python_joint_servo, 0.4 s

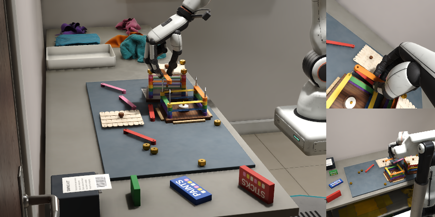R joints 9 0 108 -1 43 -28, 625 -43 167, -1 -1 -100, 100 4 -1, 12, tips 21 49 176, 34 82 178, 9 82 178, -15 61 80, -31 59 73. Torso joints 374. Base. Camera 981 1706 711, -18 -92 -36, -98 20 0
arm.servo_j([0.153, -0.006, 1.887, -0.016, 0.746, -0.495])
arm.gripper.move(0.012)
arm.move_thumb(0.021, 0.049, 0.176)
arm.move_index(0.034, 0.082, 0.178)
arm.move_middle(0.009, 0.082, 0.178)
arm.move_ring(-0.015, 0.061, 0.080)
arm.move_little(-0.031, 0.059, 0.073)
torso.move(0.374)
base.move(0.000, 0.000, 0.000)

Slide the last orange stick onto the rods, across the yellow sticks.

arm.servo_j([0.148, 0.002, 1.893, -0.031, 0.763, -0.477])
arm.gripper.move(0.000)
arm.move_thumb(0.022, 0.058, 0.174)
arm.move_index(0.033, 0.078, 0.177)
arm.move_middle(0.008, 0.077, 0.176)
arm.move_ring(-0.015, 0.061, 0.079)
arm.move_little(-0.030, 0.059, 0.073)
